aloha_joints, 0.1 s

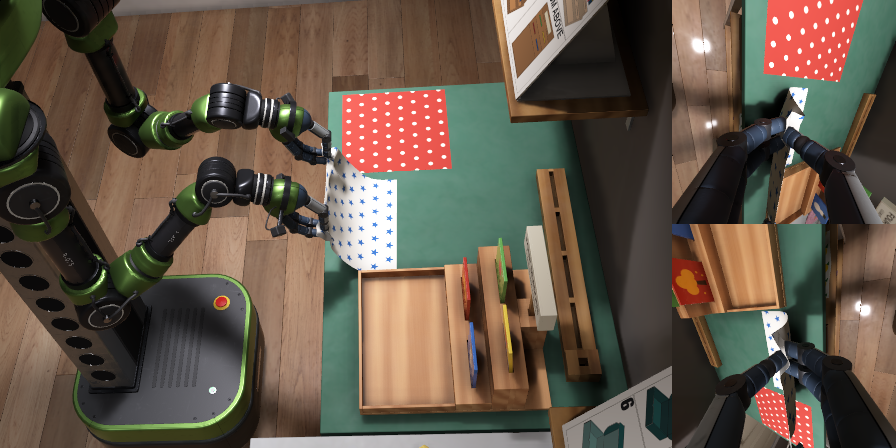R joints -26 -7 136 -28 -63 -155, 513 -99 136, 52 1 -85, -85 4 -52, 0, tips 0 -4 147, 12 5 147, -12 5 148. L joints -27 -6 135 -29 -64 -155, 515 89 136, 52 -2 -86, 86 3 52, 0, tips 0 6 146, 12 -5 148, -12 -5 147. Torso joints 537. Base. Camera 673 -1031 1433, -8 58 -81, 100 1 -9
[-0.467, -0.099, 2.361, -0.501, -1.109, -2.703, 0.00, 0.000, 0.006, 0.146, 0.012, -0.005, 0.148, -0.012, -0.005, 0.147, -0.445, -0.116, 2.374, -0.493, -1.100, -2.712, 0.00, 0.000, -0.004, 0.147, 0.012, 0.005, 0.147, -0.012, 0.005, 0.148, 0.537, 0.000, 0.000, 0.000]

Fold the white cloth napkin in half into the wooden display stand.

[-0.412, 0.156, 2.395, -0.366, -1.505, -2.853, 0.00, 0.000, -0.011, 0.138, 0.012, 0.008, 0.141, -0.012, 0.007, 0.142, -0.392, 0.145, 2.410, -0.359, -1.505, -2.861, 0.00, 0.000, 0.011, 0.139, 0.012, -0.006, 0.142, -0.012, -0.008, 0.141, 0.537, 0.000, 0.000, 0.000]
